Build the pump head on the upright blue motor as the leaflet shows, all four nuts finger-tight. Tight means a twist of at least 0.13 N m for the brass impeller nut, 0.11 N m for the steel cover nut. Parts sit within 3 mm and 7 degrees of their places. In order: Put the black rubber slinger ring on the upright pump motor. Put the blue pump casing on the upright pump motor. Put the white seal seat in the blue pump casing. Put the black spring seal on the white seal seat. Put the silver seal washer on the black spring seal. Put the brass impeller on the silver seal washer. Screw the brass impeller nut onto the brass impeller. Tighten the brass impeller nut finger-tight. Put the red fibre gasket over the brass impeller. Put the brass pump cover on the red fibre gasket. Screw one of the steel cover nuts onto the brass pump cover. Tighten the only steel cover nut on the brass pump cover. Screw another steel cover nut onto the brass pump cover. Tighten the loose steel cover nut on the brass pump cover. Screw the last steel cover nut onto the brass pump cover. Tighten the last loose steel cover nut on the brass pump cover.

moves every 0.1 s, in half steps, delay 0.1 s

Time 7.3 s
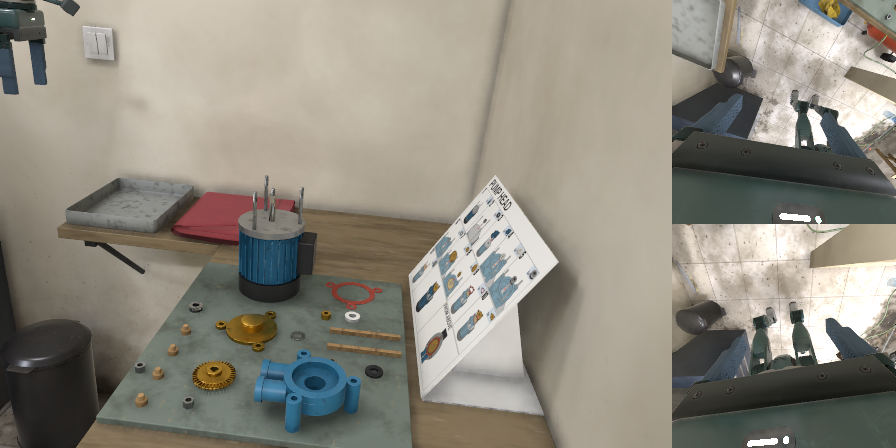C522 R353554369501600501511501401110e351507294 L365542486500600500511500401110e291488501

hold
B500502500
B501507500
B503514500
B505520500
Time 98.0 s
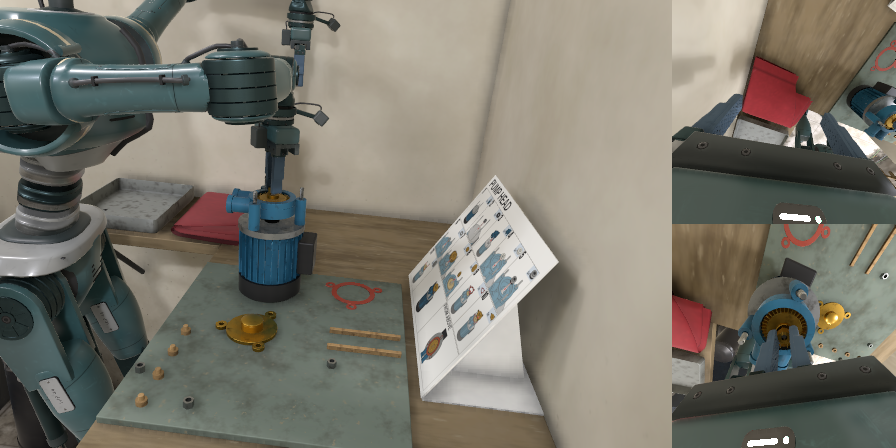C522 R477580488500600500539500408016e472522413 L480542585500600500509500400110e406488601

R500500500499614498500
R500500500499614498500
R500500500499612498500e498486504
R500500500499614498500
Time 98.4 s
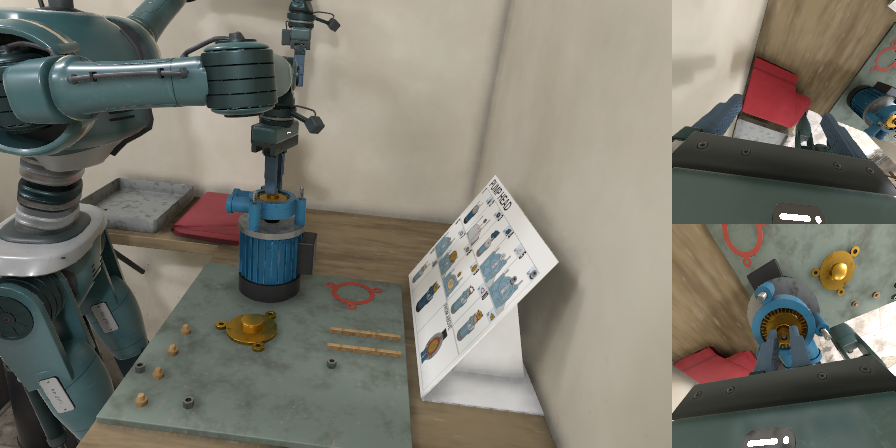C522 R477581488499600500459500409016e472520413 L480542585500600500509500400110e406488601

R500500500499614498500
R501500502499614498500
R501500502499612498500e497480502
R501500502499614498500
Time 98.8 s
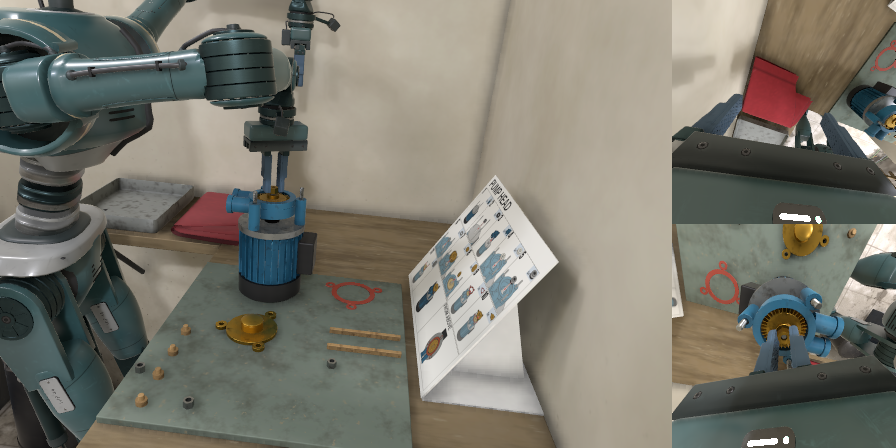C522 R476581488499600500405500468016e472518413 L480542585500600500509500400110e406488601

R501500502499614498500
R501500502499614498500
R503500500499614498500
R503500500499614498500
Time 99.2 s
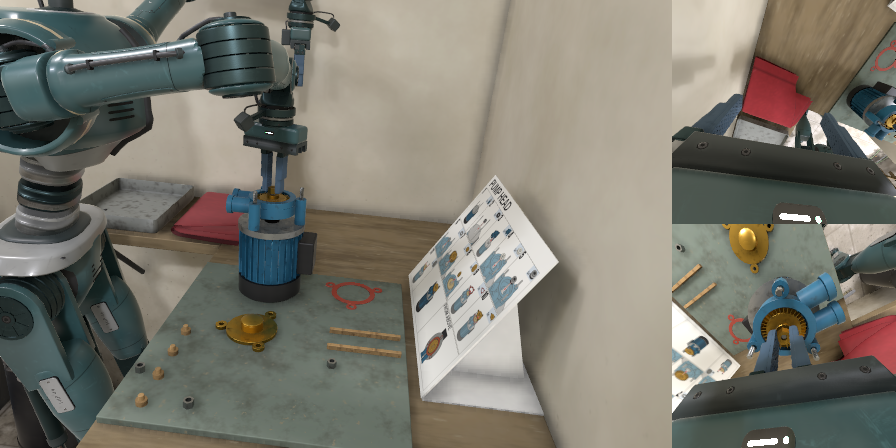C522 R476581488499600501412499547016e471514414 L480542585500600500509500400110e406488601

R503500500499614498500
R503500500499614498500e494476509
R503500500498614497500
R504500499496612498500
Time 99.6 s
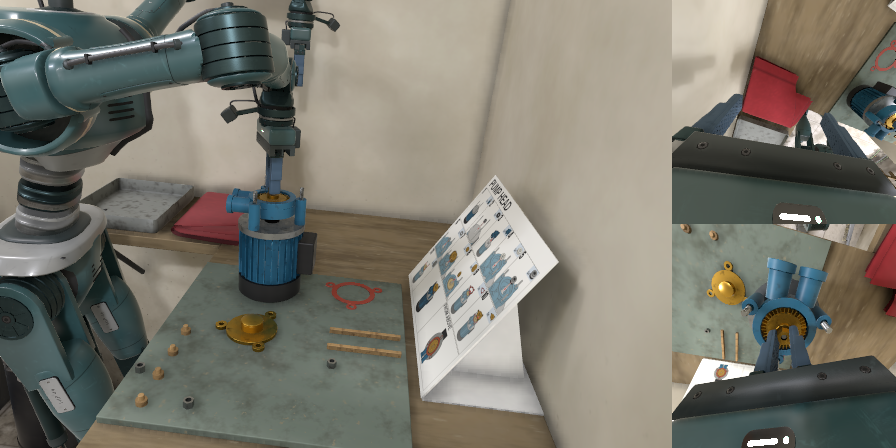C522 R476581488500600501475499597016e470511414 L480542585500600500509500400110e406488601

R504500499497614500500
R504500499499614498500
R504500499499608498500
R503500498499598498500
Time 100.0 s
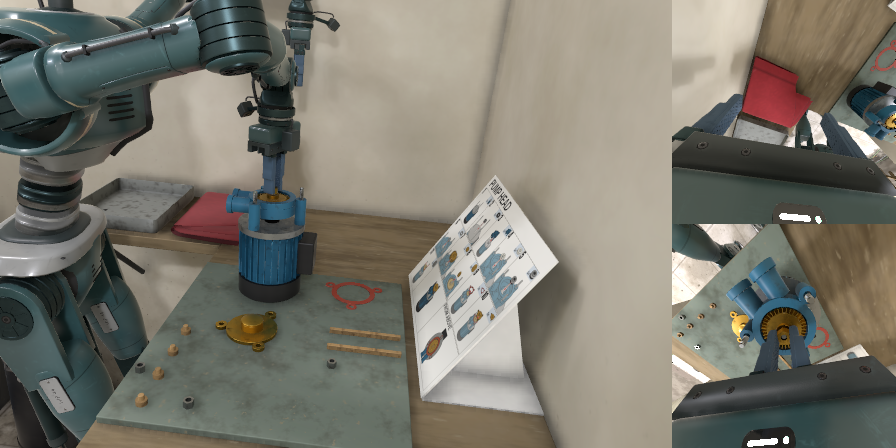C522 R476581488500600500554500584016e469507416 L480542585500600500509500400110e406488601

R503500498499572498500
R503500498499534498500
hold
hold
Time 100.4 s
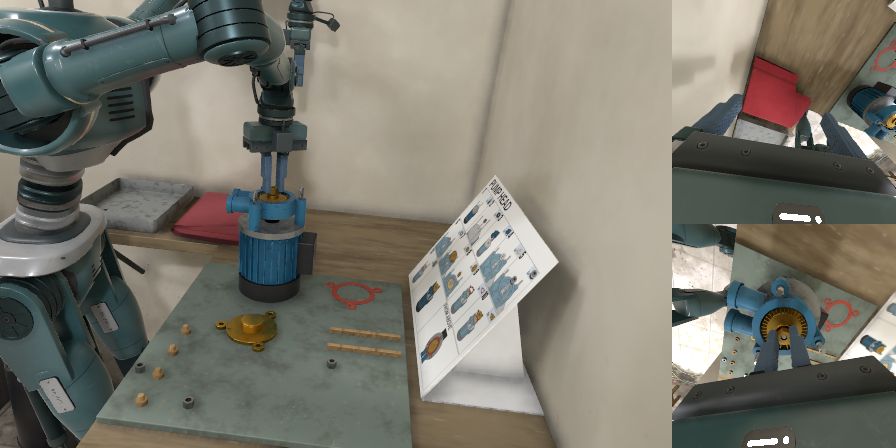C522 R476581488500600501588500547016e468505416 L480542585500600500509500400110e406488601

R503500498497500500510
hold
hold
hold
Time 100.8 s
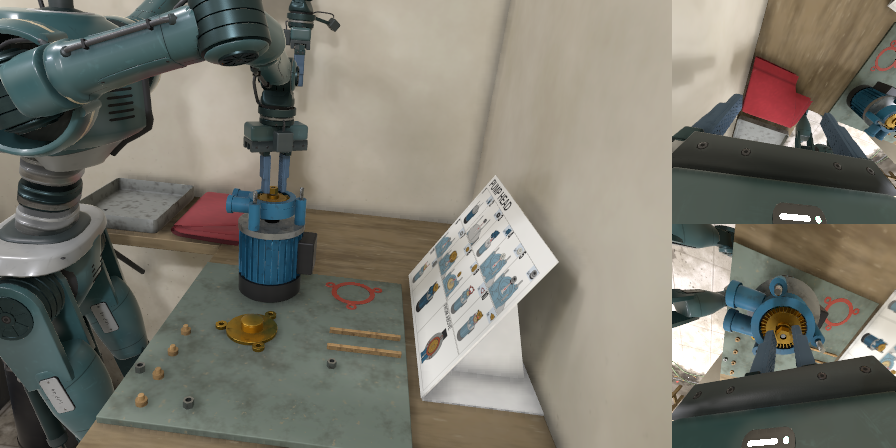C522 R477581488500600500588500547026e469505417 L480542585500600500509500400110e406488601

R500500500500492500500
R500500500500454500500
R500500500500412500500e504510495
R500500500501392502500
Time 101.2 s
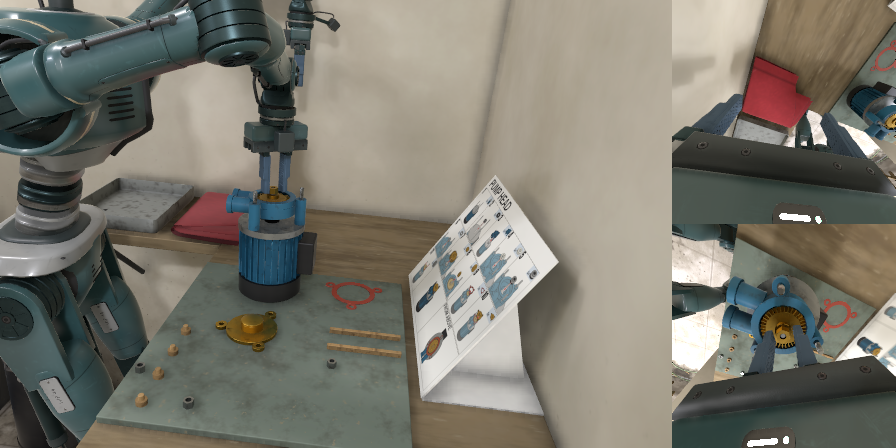C522 R477581488500600500586500552026e469506416 L480542585500600500509500400110e406488601

R498500501501386502500
R500500500500386500500
R500500500500388500500
R500500500501388502500
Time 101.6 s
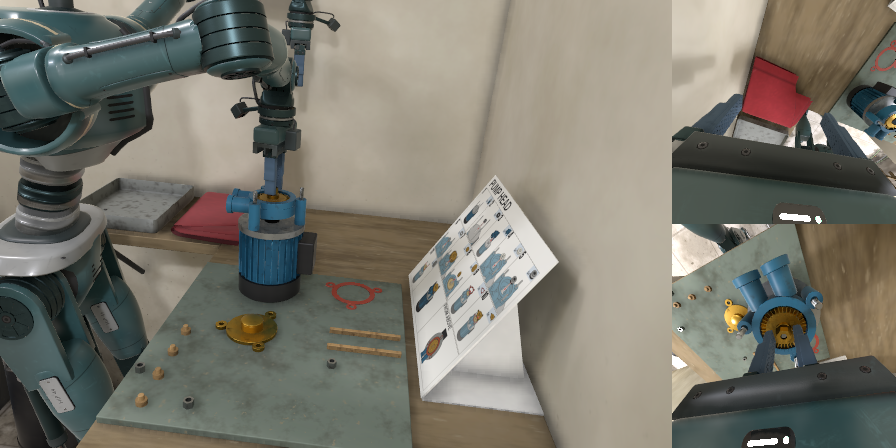C522 R477581488500600500515500599026e470509415 L480542585500600500509500400110e406488601

R500500500501386502500e503514498
R500500500500386500500
R500500500500386500500
R498502501501386502500
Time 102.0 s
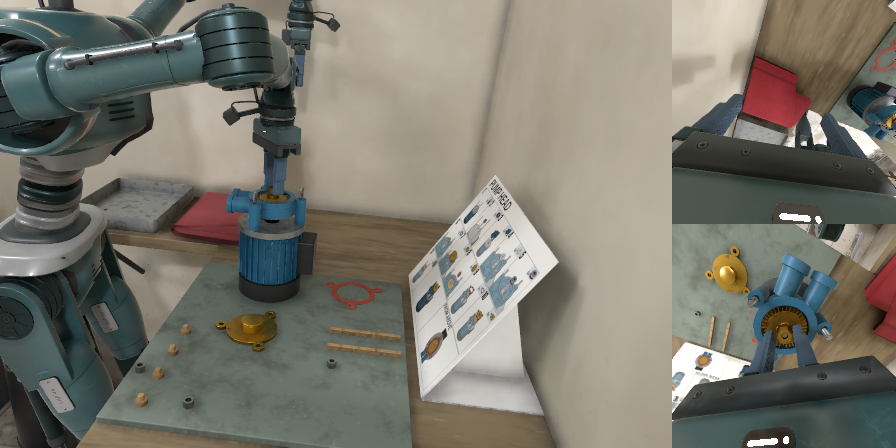C522 R477581488500600500438500579026e471513414 L480542585500600500509500400110e406488601

R500500500501386502500
R500500500500388500500
R500500500500386500500e502508499
R498502501501386502500
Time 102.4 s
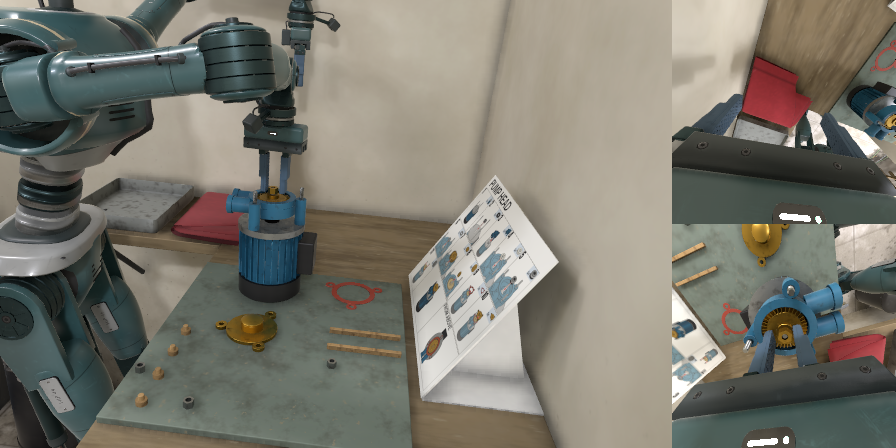C522 R477581488500600500400500508026e472517414 L480542585500600500509500400110e406488601

R500500500501386502500
R502500499500388500500
R500500500500386500500
R498500501500386500500
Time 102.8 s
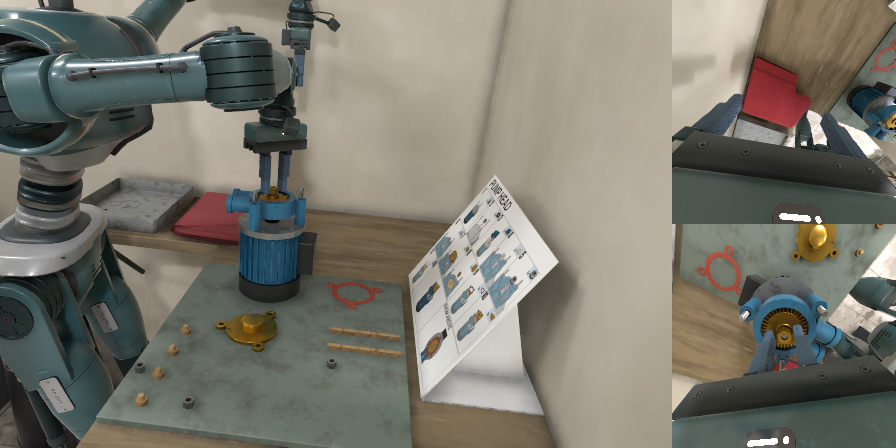C522 R477581488500600500426500433026e472519413 L480542585500600500509500400110e406488601

R500500500500388500500e501504504
R500500500501388502500
R500500500500388503500
R500500500500386500500
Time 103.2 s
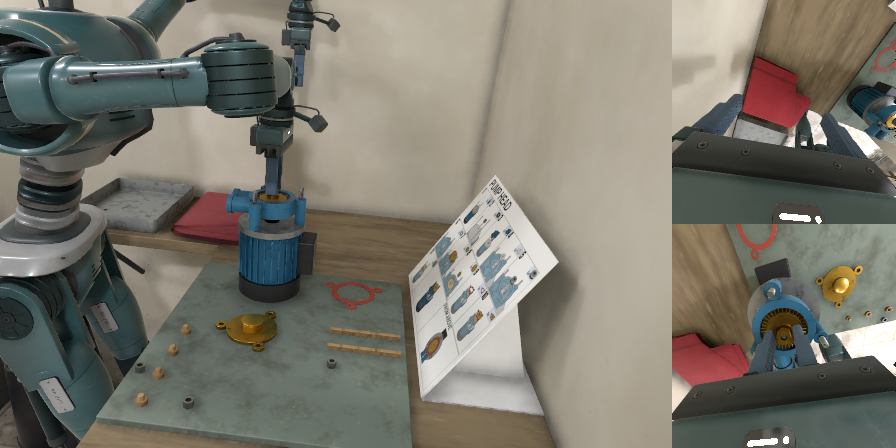C522 R476581488500600500499500400026e472521413 L480542585500600500509500400110e406488601

R500500500500388500500
R500500500500398500500
R500500500500412500484
R500500500500446500500
